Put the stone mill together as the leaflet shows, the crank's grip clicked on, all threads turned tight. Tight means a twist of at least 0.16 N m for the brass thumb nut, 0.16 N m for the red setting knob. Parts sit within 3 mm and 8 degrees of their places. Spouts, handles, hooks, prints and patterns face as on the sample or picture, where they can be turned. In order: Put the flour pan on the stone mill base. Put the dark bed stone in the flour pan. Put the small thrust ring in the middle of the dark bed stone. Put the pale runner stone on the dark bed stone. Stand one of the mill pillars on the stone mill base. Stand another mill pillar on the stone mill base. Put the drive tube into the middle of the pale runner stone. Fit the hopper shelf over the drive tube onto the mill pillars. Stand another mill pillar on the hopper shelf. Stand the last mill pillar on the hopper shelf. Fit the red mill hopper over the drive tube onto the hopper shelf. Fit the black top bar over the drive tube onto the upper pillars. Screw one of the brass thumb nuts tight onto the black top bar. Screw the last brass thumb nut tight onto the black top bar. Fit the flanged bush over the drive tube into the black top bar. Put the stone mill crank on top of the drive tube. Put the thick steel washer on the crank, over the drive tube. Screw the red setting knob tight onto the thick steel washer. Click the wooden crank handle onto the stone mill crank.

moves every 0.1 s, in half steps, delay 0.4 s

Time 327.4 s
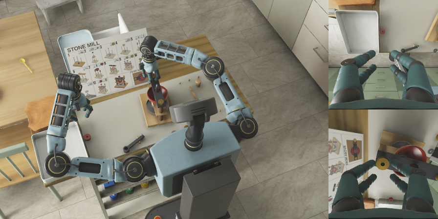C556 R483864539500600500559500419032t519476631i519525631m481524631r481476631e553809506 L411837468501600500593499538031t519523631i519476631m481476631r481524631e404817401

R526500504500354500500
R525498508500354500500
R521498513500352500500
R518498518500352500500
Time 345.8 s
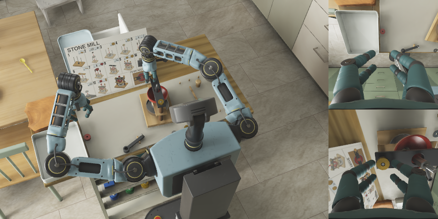C556 R482865540500600500530500404032t518476631i519524631m481524631r481476631e550809505 L411837468501600500593499538031t519523631i519476631m481476631r481524631e404817401

R525500493500354500500
R527500500500354500500
R526500504498354499500e518508510
R524498509498352499500
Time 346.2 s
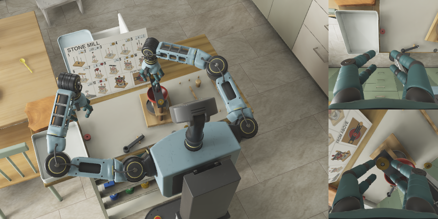C556 R485865537500600501596500472032t518476631i519524631m481524631r481476631e557810508 L411837468501600500593499538031t519523631i519476631m481476631r481524631e404817401

R521498513500352500500
R516500515500352500500
R513500519500354500500
R508500521500354500500
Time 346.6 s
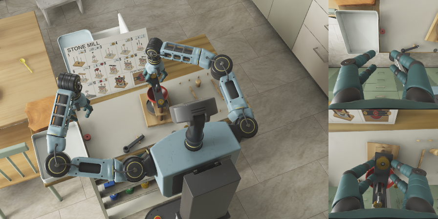C556 R489865537500600500583500555032t518476631i519524631m481524631r481476631e561811510 L411837468501600500593499538031t519523631i519476631m481476631r481524631e404817400

R504498522500354500500
R498498520500358500500t500505500i500496500m500495500r500505500
R497498518502378501500
R497500511502408501500t500505500i500496500
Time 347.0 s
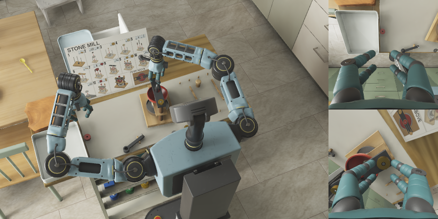C556 R491865541500600500511500599032t518476631i519524631m481524631r481476631e562814511 L411837468501600500593499538031t519523631i519476631m481476631r481524631e404817400

R501500502502464501500t500501500i500499500m500499500r500501500
R506500495500522500500t500506498i500492498m500492498r500508498
R508500486500578500500t500511495i500484494m500484494r500516494e506490500
R510498480500614500500t500515494i500478491m500479491r500521491e511486499
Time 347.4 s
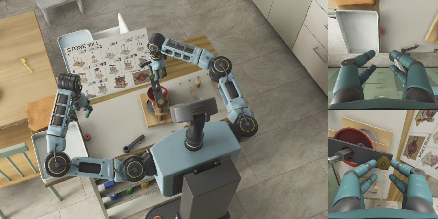C556 R490865544500600500440500580025t518480631i519521631m481520631r481480631e560816511 L411837468501600500593499538031t519523631i519476631m481476631r481524631e404817400

R507498477500632500500e509484498
R503498476499640502500t500514495i500479492m500491496r500509496
R499498477499642502500t500512496i500481493m500494498r500506498
R496498478499642502500t500511497i500483494m500496499r500504499
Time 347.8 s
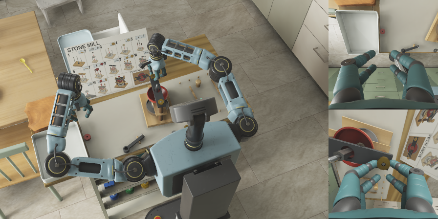C556 R491865543500600500467500594021t518482630i519519630m481507627r481493627e561815511 L411837468501600500593499538031t519523631i519476631m481476631r481524631e404817400

R491498481500642500500t500510497i500484495m500497499r500503499
R489498482500640500500t500509497i500487496m500499500r500501500
R485498487500642500500t500507498i500490497m500502501r500498501
R482498490500642500500t500505499i500493498m500505502r500495502e475490486
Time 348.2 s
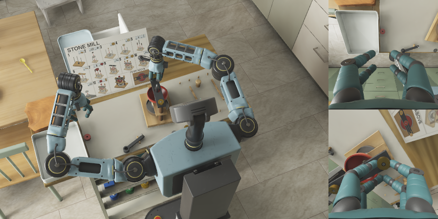C556 R491865539500600500548500588020t518482630i519519630m481506627r481494627e562813510 L411837468501600500593499538031t519523631i519476631m481476631r481524631e404817400

R483498495499642502500t500504499i500494498m500506502r500494502e471488487
R482498499500642500500t500503499i500496499m500506502r500494502
R482498505500642500500i500497499m500505501r500495501
R485500508500640500500r500497501
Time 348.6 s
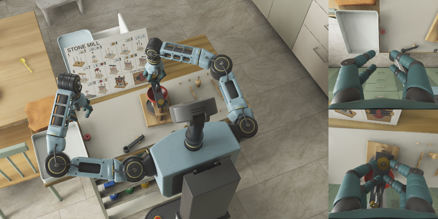C556 R488865537500600500594500533021t518482631i519519631m481507627r481492627e561812510 L411838468501600500593499538031t519523631i519476631m481476631r481524631e404817400

R488500513502640501500t500506498i500493498m500498499r500502499
R491500516502642501500t501509497i500487496m500492497r500508497
R495500517500642500500t501513495i500482493m500487494r500513494
R499498518500642500500i500482493m500488495r500512495
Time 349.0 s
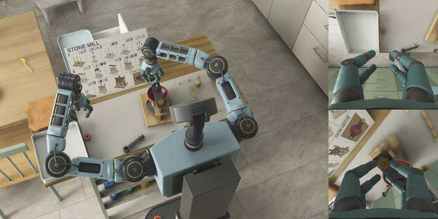C556 R484865537500600500588500452022t518481631i519520631m481514629r481486629e556810507 L411837468501600500593499538031t519523631i519476631m481476631r481524631e404817401

R504498520500640500500t500512496i500484494m500495498r500505498
R509498519502642501500t500510497i500487495m500499500r500501500
R514498517502642501500t500509498i500488496m500501501r500499501
R516498515500638500500t500508498i500490497m500502501r500498501e496496493
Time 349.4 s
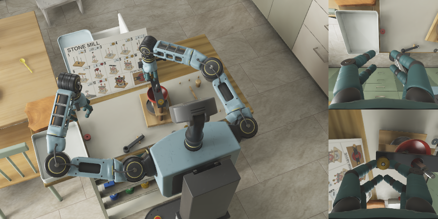C556 R482865540500600500522500403021t519482631i519519630m481506626r481493626e551810505 L411838468501600500593499538031t519523631i519476631m481476631r481524631e404817401

R517498512500618500500t500507498i500492497m500503501r500497501e498492493
R515500507500592500500t500505499i500494498m500504502r500496502
R512500502500556500500t500504499i500495499m500505502r500495502
Rt501503499i500496499m500505502r500495502
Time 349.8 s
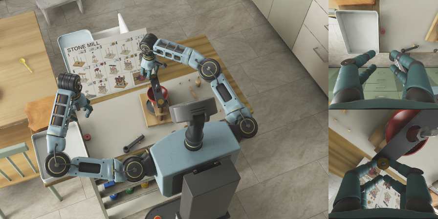C556 R483865544500600500434500425021t518482631i519519631m481507627r481492627e549810504 L411837468501600500593499538031t519523631i519476631m481476631r481524631e404817401

Rm500505501r500495501
Ri499496499m500504501r500496501
Rt500505499i499493498m500499500r500501500
R503500497501502502500t500509497i499487495m500492497r500508497
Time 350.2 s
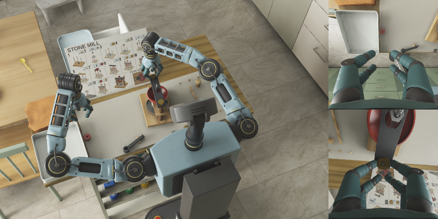C556 R485865546500600500409500458023t518481631i519520631m481512629r481488629e549809504 L411837468501600500593499538031t519523631i519476631m481476631r481524631e404817400

R505500497501516502500t500516494i499477490m500482492r500518492
R508500500500536500500t501522491i499469485m500476487r500524487
R513498500500562500500i499469484
R515498500500580500500t501521491i499468484
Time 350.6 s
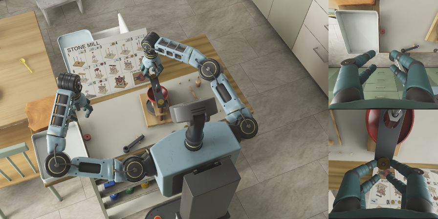C556 R485865546500600500409500458022t518481631i519520631m481513629r481487629e549809504 L411837468501600500593499538031t519523631i519476631m481476631r481524631e404817400

R515498498499578502500
R513498498499564502500i499469484
R509498497500540500500
hold
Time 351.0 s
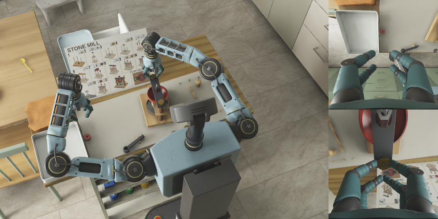C556 R486865546500600500401500487020t518483631i519519630m481505626r481495626e551807504 L411837468501600500593499538031t519523631i519476631m481476631r481524631e404817400

R503498497500508500500
R502498499
hold
hold
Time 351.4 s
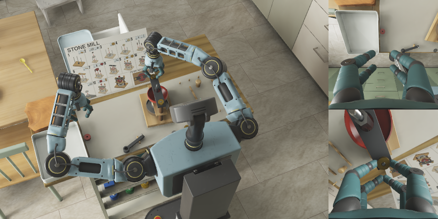C556 R487865546500600500401500516020t518482631i519519630m481505626r481495626e552806504 L411837468501600500593499538031t519523631i519476631m481476631r481524631e404817400

R499498498500478500500t500516494i499475489m500487493r500513493
R494498498500452500500t500506498i500491497m500496498r500504498
R489498497500418500500t500499500i500501500m500501500r500499500
R485498493500392500500t500497500i500503500m500503500r500497500
R484500491500374500500t500495500i500505500m500505500r500495500
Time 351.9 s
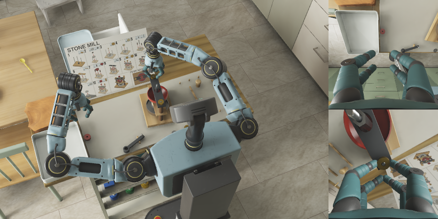C556 R487865546500600500401500516020t518482631i519519630m481505626r481495626e552806504 L411837468501600500593499538031t519523631i519476631m481476631r481524631e404817400

R485500487500368500500t500494500i500507500m500512502r500489502
R488500486500366500500t500495500i500504501m500513504r500487504
R491500483500370500500t500504500i500496500m500507504r500493504
R495500482499388502500t500504500i500496500
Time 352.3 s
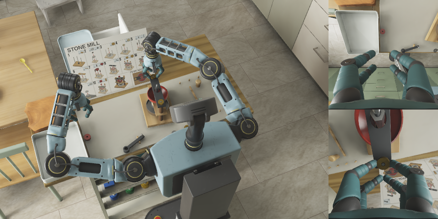C556 R485865546500600500406500467025t519479631i519521631m481508627r481492627e549809504 L411837468501600500593499538031t519523631i519476631m481476631r481524631e404817400

R500500485499414502500t500505500i500501500
R503498490502458501500t500501500i500499500
R503498497502496501500t500506498i500491497m500492497r500509497
R504498501500520500500t500511496i500481494m500484493r500517493
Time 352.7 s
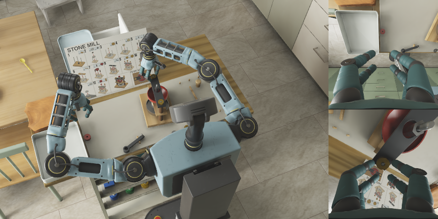C556 R482865543500600500457500410030t519477631i519523631m481519630r481481630e548811504 L411838468501600500593499538031t519523631i519476631m481476631r481524631e404817401

R503498503500528500500t500514495i500478492m500480491r500521491
R504498501500522500500r500515493
R504498499t500515495i500478492m500489496r500510496
Rm500490496
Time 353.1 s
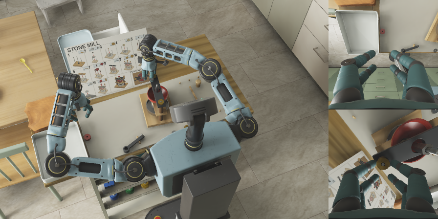C556 R482865542500600500479500402024t519480631i519520630m481515630r481485630e549810504 L411837468501600500593499538031t519523631i519476631m481476631r481524631e404817401

hold
Rt500514496i500480492m500491496r500509496
Rt500512496i500482493m500493497r500507497
Rt500510497i500484494m500495498r500505498
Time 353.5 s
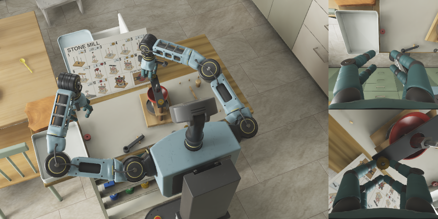C556 R482865543500600500469500405022t518481630i519519630m481506627r481494627e549811504 L411837468501600500593499538031t519523631i519476631m481476631r481524631e404817401

Rt501508497i500487496m500498499r500502499
Rt501507498i500490497m500501500r500499500
R505498497t501506499i500491498m500502501r500498501
Ri500492498
Rt500506498i500491497
Ri500492497m500501500r500499500
Rt500504499i500494498m500503501r500497501
R505500497500506500500t500509497i500488495m500497498r500503498
R504498499500518500500t500516494i500477490m500486493r500514493
R506498500500528500500t500521491i500470485m500478487r500522487
R506498502500532500500m500481489r500519489
R506498500500528500500t501522491i499470485m500481489
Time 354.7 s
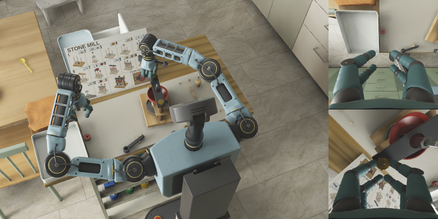C556 R482865543500600500468500405024t518480631i519520631m481509628r481491629e549810504 L411837468501600500593499538031t519523631i519476631m481476631r481524631e404817401

Rt501521491
Ri499470485
hold
hold
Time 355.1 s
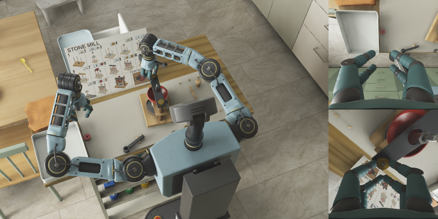C556 R482865543500600500454500411021t518481630i519518630m481505627r481495627e549810504 L411838469501600500593499538031t519523631i519476631m481476631r481524631e404817400

R504498499499510502500
R506498500499522502500
R508498502500536500500
R508498502500546500500
